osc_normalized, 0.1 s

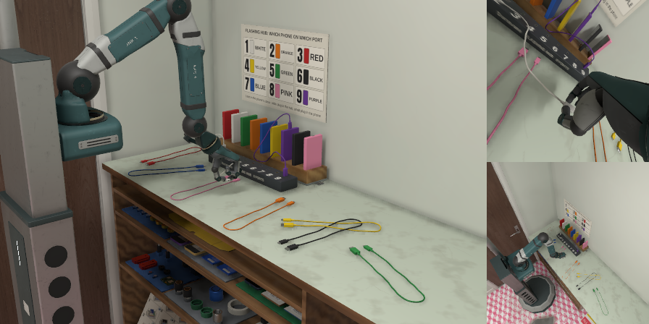R 497 -72 52, -1 -2 -100, 99 -17 -1, 2, tips 18 34 106, 18 58 108, 7 44 67. Base. Camera -550 -1573 732, 56 76 -32, 80 -60 -1

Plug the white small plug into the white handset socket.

[0.068, -0.034, 0.067, -0.015, -0.008, 0.024, 1.00, 0.000, 0.000, 0.000, 0.000, 0.000, 0.000, 0.000, 0.000, 0.000, 0.000, 0.000, 0.000]
